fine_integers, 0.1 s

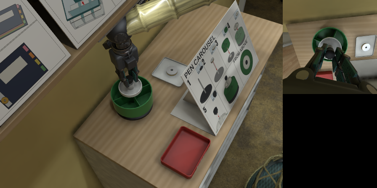R 806 199 178, 0 0 -100, -38 -92 0, 26. Camera 343 684 1001, 38 -44 -81, -83 -55 -9
80580,19863,17820,30813,-6103,56,2642

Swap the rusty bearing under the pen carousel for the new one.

80501,19864,17795,31388,1404,63,1889
